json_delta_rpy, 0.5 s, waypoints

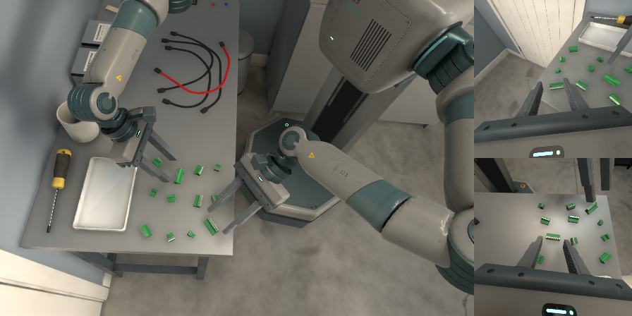R 687 -16 49, -36 35 -87, 71 71 0, 52. L 649 169 59, 71 2 -70, 3 -100 0, 52. Camera 813 316 784, -35 -32 -88, -82 57 12

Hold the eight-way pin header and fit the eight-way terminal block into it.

{"right": {"position": {"x": 0.0, "y": -0.2, "z": 0.2}, "rotation": {"roll": 0.2, "pitch": -0.1, "yaw": -0.1}}, "left": {"position": {"x": 1.1, "y": -7.2, "z": -7.3}, "rotation": {"roll": -0.3, "pitch": -1.3, "yaw": 0.0}}}
